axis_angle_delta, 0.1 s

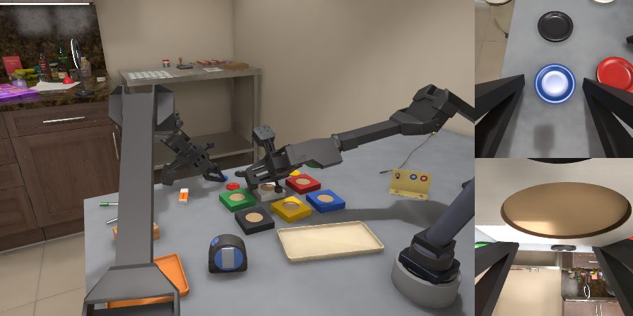R 460 44 18, 77 -5 -64, 1 100 -8, 66. L 547 130 14, -4 -65 -76, -100 8 -2, 54. Camera -217 487 439, 80 -44 -40, -49 -87 -2

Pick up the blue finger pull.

right position: -0.2 -0.2 -0.2; rotation: 0.87 -0.20 -0.45 4.0
left position: 0.0 0.0 -0.1; rotation: -0.01 -0.66 -0.76 0.4
